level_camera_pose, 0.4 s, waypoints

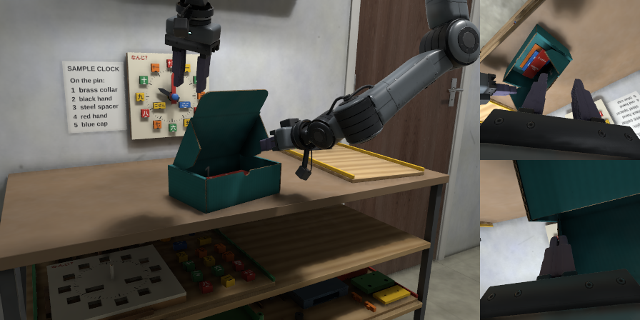R 70 190 975, -58 32 75, -80 -4 -60, 2. L -102 28 808, -12 93 34, -94 -22 28, 40. Base. Camera 314, 0 23 97, 100 -1 0
R518547494442532575420496440002 L474507452488593534406478528040 B500500500

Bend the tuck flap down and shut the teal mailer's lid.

R517547494443531576420496441000 L480501466491597523417479552072
